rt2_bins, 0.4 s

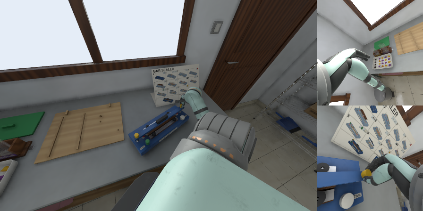R 243 -591 920, 0 0 -100, 57 -82 0, 14, tips 11 27 104, 20 54 105, 6 53 105. L 386 328 1344, 0 0 -100, -100 0 0, 81, tips 13 10 103, 18 -89 104, 3 -90 105. Base. Head -52 44. Camera 69 -65 1450, 41 -57 -72, -79 -62 4

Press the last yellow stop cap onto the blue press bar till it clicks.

0 128 128 121 128 128 128 255 128 128 128 128 127 128 128 126 128 127 129 128 128 128 128 0 128 128 128 128 128 128 128 128 128 128 128 128 128 128
